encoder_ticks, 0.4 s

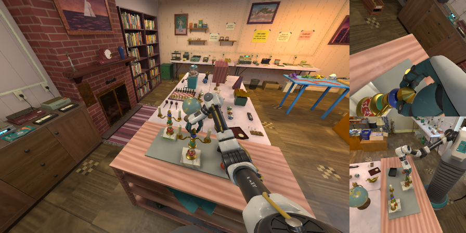R joints 43 32 81 68 -112 -61, 517 -345 1067, 1 0 -100, 26 97 0, 20, tips 16 27 124, 24 61 125, 7 63 125, -10 42 56, -22 42 51. Torso joints 436. Base. Camera 74 -39 1556, 75 -31 -58, -38 -93 0
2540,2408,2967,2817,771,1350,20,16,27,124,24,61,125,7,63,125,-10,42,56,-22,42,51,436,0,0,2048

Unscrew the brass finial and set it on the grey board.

2548,2407,2965,2815,767,1356,6,15,42,120,23,55,123,6,56,122,-10,42,56,-21,41,51,436,0,0,2048
